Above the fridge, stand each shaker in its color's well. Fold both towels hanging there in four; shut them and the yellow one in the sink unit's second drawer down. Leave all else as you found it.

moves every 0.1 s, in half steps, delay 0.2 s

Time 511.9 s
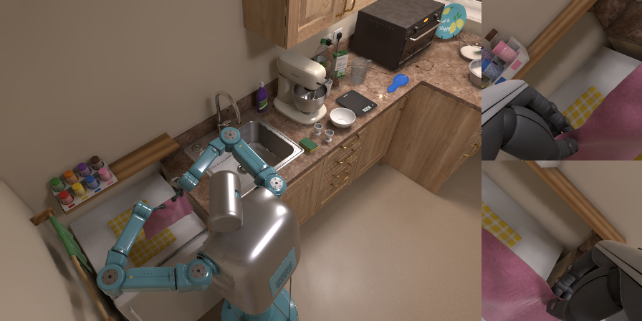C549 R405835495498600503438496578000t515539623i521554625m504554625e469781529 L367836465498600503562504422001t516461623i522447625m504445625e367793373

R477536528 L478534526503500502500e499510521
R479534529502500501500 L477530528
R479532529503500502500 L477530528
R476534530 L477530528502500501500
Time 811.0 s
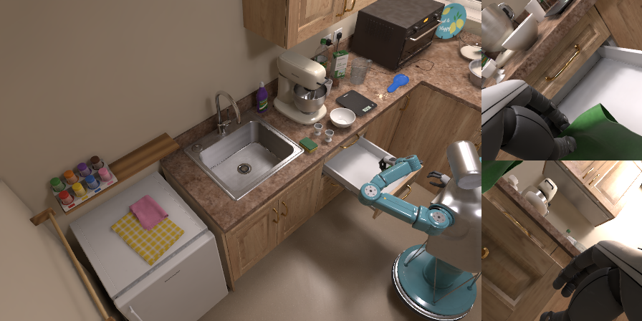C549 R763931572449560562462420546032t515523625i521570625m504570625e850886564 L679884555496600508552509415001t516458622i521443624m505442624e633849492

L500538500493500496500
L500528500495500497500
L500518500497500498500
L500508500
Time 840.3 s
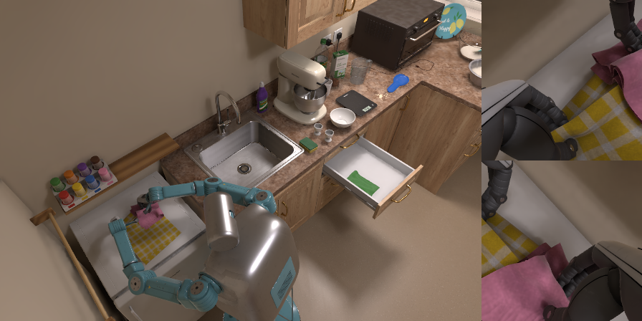C549 R349883506493600496420497559017t516533623i521563624m504568625e443847511 L324884478503600507569503428012t517462622i521438624m504433623e373852395

Rt501511496i500491497m500494499 Lt500490497i499509498m500504500
Lt500489496i500510497m500505499
Rt501512496i500490497m500497500 Lt501486495i500512497m500506499
Ri500489497m500496499 Lt500487495i500511496
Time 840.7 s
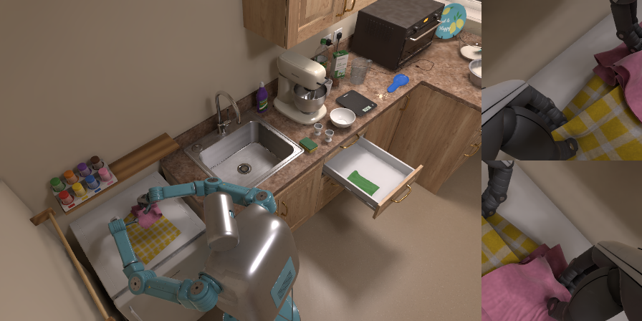C549 R349883506493600496420497559006t517540621i521561623m504562623e443847511 L324884478503600507569503428007t517460622i520440624m504435624e373852395

R499510502t501513495 L499512497m500504499
Ri499488496m500496499 Lt500486495i499512496m500505499
Rt501514495m500496499 L499512497498500499500t500486494
hold
Rm500495499 Lt501486494i500513495m500505499
Ri500487496
hold
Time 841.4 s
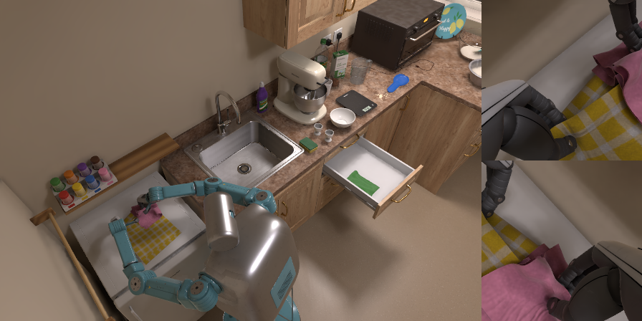C549 R349883506493600496420497559005t517541622i520560624m504560624e443847511 L324884478503600508569504428004t517458622i521441624m504438624e373852394

R502510501t501515494m500495498 L499510497
R502506501m500494498 L499506497
R502500501i499487495 L499500497
R503494499 L500492496i500514495
R504486498t501516494 L500484496t500485494m500505498
R502482497 L502480497
R501480498i500486495 L502480497
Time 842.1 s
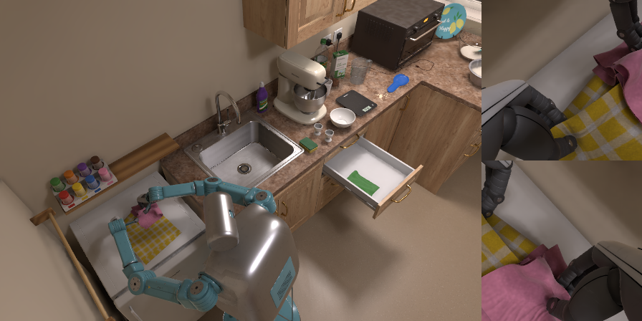C549 R350882506494600496420497560004t517540622i520560624m504559624e443847511 L324883477503600507569503428003t518458622i521441624m504439624e373852394

R504482498 L502480497t500484493m500505498
R504482498t501517493 L502480497
R503482499m501494498 L504480498
R501482498 L503480499
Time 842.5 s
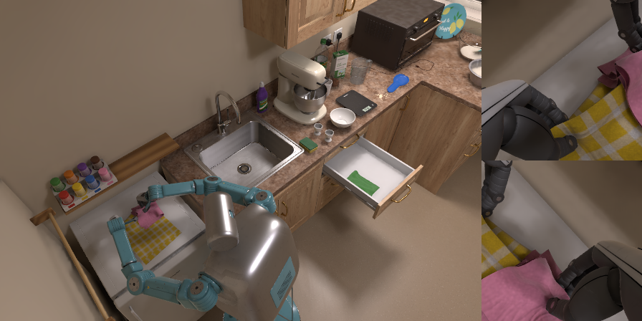C549 R350878506494600496420497559004t517540622i521560625m504559624e443846511 L324879477503600507569503428003t518458622i522441625m504439624e372850394

R502482497 L503480499
R502482497i499486495 L504482498
R503484499 L502484497
R503488499 L501488498
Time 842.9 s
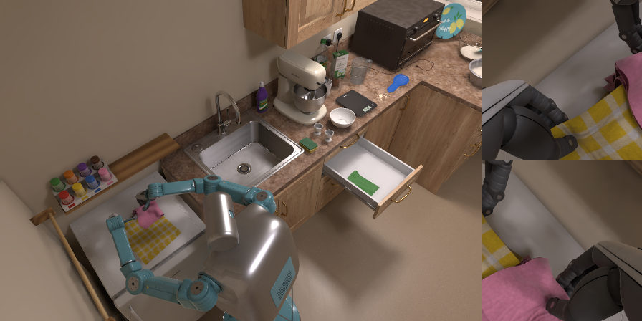C549 R351874505494600496420497559004t517540622i521560625m505559625e443844512 L325874476503600507569503428003t518458622i522441625m504439624e372849394

R501492498 L500490500
R500496500t501518493
L500498500
Ri500485495
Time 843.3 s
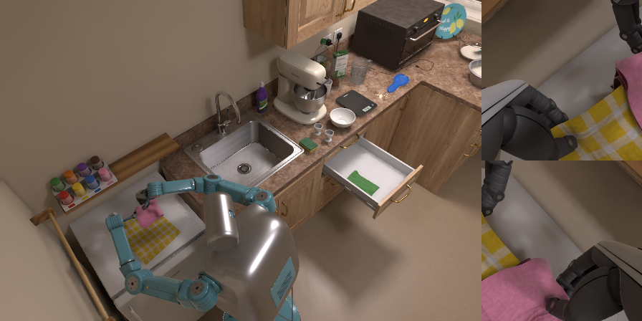C549 R351871505494600496420497560004t517540623i520559625m505559625e442843512 L325871476503600507569503428003t518458622i522441625m504439624e371847394

Rm500494497
Rm500493497
Rt501519492i499485494
hold
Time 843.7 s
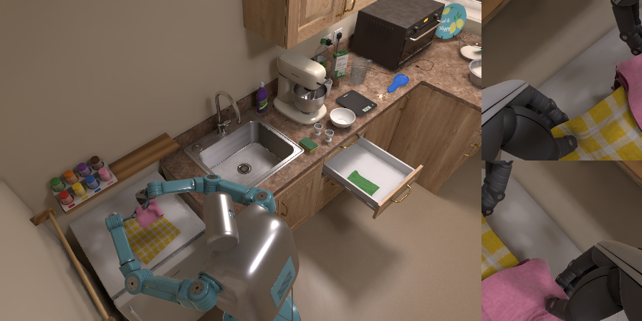C549 R351871505494600496420497560004t517540623i521559625m505559625e442843512 L325871476503600507569503428003t518458622i522442625m504439624e371847394

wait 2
R507494497 L506494499
R512488496502500501500 L510486495502500501500
R517478492502500504500 L517476492502500504500
R521470490504500505500 L521470490504500505500
R523466491504500505500 L523466491504500505500
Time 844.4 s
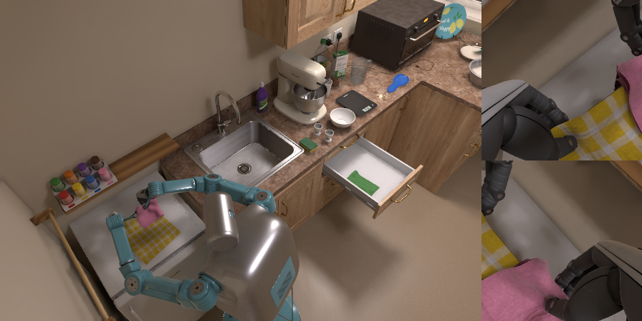C549 R353869504493600497420496560004t517540623i522559625m505558624e443843513 L327869475502600508569504428003t518458622i522441625m504439624e371847393

R523466491504500505500 L524466489505500503500
R524468489503500502500 L524468489505500503500
R525468490503500502500e509486515 L524468489502500504500
R524468492504500505500 L524468492502500504500
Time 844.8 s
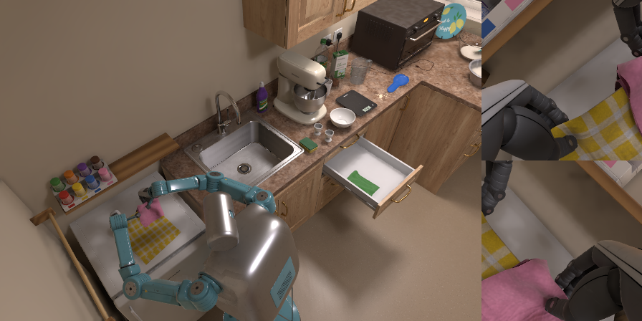C549 R357862502489599500420491559004t517540623i522559625m505558624e445842516 L332862473499599511569509428003t518458622i522441625m504439624e370848389

R526468493504498505500 L527466491502500504500i498514495
R526468493503498502500 L527468491502500504500
R527468491503500502500 L527470491503500502500
R529470492502500504500 L529470492503500502500
